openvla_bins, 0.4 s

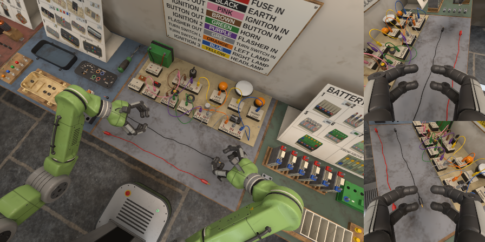R 147 130 636, -36 -29 89, 73 -68 7, 22, tips 18 -19 131, 18 19 130, -18 19 131, -18 -19 131. L -140 1 685, 72 24 65, -14 97 -20, 22, tips 18 19 131, 18 -19 130, -18 -19 131, -18 19 130. Base. Camera 790, -1 -34 -94

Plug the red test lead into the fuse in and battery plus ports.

130 126 131 127 128 128 44 128 128 128 128 128 128 128 128 128 128 128 128 130 126 131 127 128 128 44 128 128 128 128 128 128 128 128 128 128 128 128 130 128 128
